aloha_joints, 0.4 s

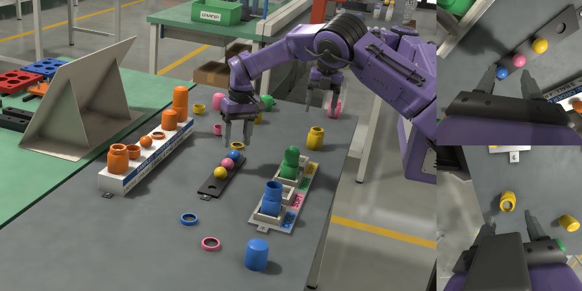R joints 89 84 95 139 -51 -112 0, 348 -273 128, 1 1 -100, 100 4 1, 65. L joints 121 -11 34 67 -8 -70 8, 553 -18 86, 0 0 -100, 80 60 0, 53. Torso joints 703. Base. Camera 318 1276 682, 19 -88 -42, -96 -25 9
[2.117, -0.197, 0.588, 1.177, -0.134, -1.220, 0.142, 0.56, 1.547, 1.462, 1.660, 2.421, -0.882, -1.960, -0.006, 0.70, 0.703, 0.000, 0.000, 0.000]

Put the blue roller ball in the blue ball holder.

[1.998, -0.265, 0.632, 1.015, -0.180, -1.275, 0.204, 0.56, 1.556, 1.830, 1.616, 2.354, -0.913, -1.939, -0.461, 0.70, 0.704, 0.000, 0.000, 0.000]
